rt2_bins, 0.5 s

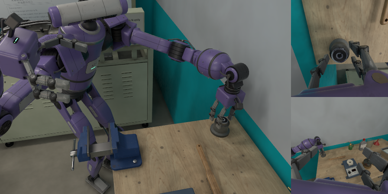R 501 -413 1425, 81 50 -29, 43 -86 -28, 128. L 765 118 982, 0 0 -100, -57 -82 0, 72. Camera 888 -703 1704, -44 65 -62, 83 56 0

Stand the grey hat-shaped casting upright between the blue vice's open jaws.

0 128 128 128 128 128 128 0 129 128 128 128 128 128 238
